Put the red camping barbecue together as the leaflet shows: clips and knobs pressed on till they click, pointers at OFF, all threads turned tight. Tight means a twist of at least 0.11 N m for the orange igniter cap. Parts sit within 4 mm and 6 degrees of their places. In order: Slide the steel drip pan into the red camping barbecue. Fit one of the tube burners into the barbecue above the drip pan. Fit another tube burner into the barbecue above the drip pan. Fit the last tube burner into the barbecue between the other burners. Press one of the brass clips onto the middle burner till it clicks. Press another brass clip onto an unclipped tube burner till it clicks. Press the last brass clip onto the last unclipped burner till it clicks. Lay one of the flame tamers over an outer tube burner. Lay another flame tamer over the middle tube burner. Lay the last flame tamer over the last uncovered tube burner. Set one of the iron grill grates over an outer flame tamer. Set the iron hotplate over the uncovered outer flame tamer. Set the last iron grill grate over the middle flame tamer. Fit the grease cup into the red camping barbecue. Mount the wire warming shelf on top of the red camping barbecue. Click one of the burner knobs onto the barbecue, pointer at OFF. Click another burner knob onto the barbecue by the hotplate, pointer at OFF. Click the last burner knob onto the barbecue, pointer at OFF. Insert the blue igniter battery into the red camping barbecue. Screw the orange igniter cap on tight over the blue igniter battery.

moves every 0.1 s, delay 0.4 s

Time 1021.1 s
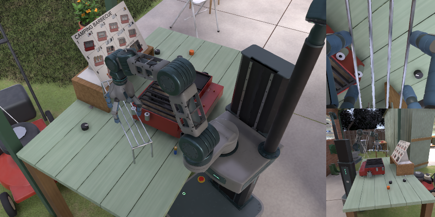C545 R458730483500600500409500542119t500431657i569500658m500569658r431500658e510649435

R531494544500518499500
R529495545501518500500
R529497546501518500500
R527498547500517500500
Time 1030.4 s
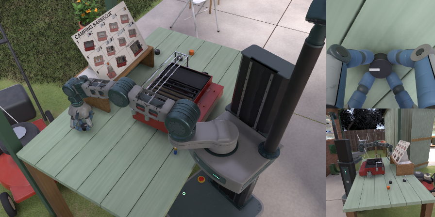C545 R395787503500600500423500564034t500473658i528500658m500526658r474500658e457702473

Rt500528483i459500471m500458470r542500470
Rt500527484i460500472
Rt500526485
hold
hold
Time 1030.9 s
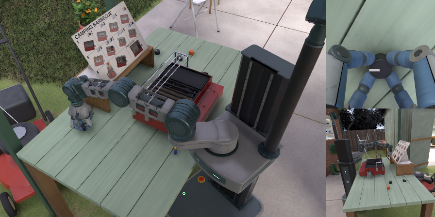C545 R395787503500600500423500564030t500475656i525500657m500525657r476500657e457702473

R500486500500499500500
R501472498500496500500
R505459490500487500500t500528484i458500470m500457468r543500468e506474487
R510455481500479499500
R515459471500475499500t500529483i456500468m500455466r545500466
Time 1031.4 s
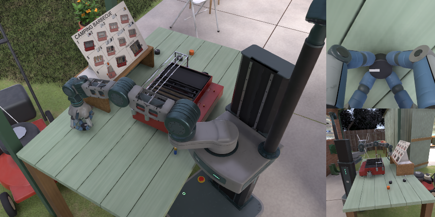C545 R395785503500600500423500564030t500475656i525500657m500525657r476500657e457701473

R519466463500474500500t500530481i455500465m500453463r546500463
R520474458500473500500
R520480455500473499500
R520485455500473499500
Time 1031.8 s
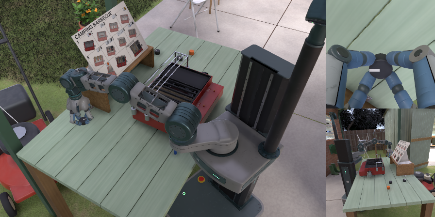C545 R398768496500600500409500542030t500475656i525500657m500524657r476500657e462687465

R520487456500474499500
R520489456500474499500
R519492456500474499500
R519494456500474499500
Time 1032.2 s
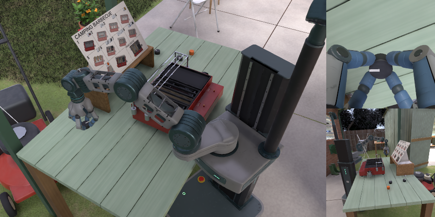C545 R407759478499600500400499504030t500475656i525500657m500524657r476500657e471672450

R519494456500474499500
R519495457500474500500
R519496457500474500500e520490473
R518497457500474499500
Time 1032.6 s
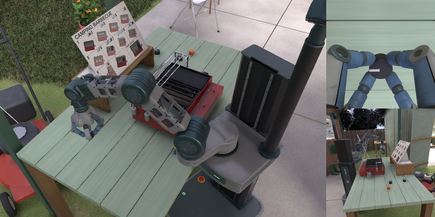C545 R416755460500600500406500465030t500475656i525500657m500524657r476500657e480664437

R518497457500474499500
R518498458500474500500
R519498457500474500500
R519498455499474499500
